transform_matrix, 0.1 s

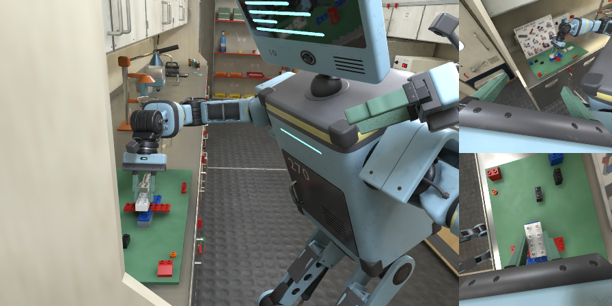R 508 -190 78, 16 41 -90, 94 -33 1, 30. L 252 262 417, 64 -59 -50, -77 -53 -36, 110. Base. Camera 619 610 551, -38 -84 -39, -92 39 5
right matrix: 0.296 0.942 0.156 0.508 0.848 -0.334 0.412 -0.190 0.440 0.010 -0.898 0.078; gripper: 0.030
left matrix: 0.053 -0.770 0.636 0.252 -0.615 -0.527 -0.586 0.262 0.786 -0.360 -0.502 0.417; gripper: 0.110
base: 0.000 0.000 0.000

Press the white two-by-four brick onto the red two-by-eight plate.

right matrix: 0.305 0.940 0.152 0.498 0.847 -0.341 0.407 -0.209 0.435 0.004 -0.901 0.071; gripper: 0.020
left matrix: 0.054 -0.770 0.636 0.252 -0.616 -0.527 -0.585 0.262 0.786 -0.360 -0.503 0.417
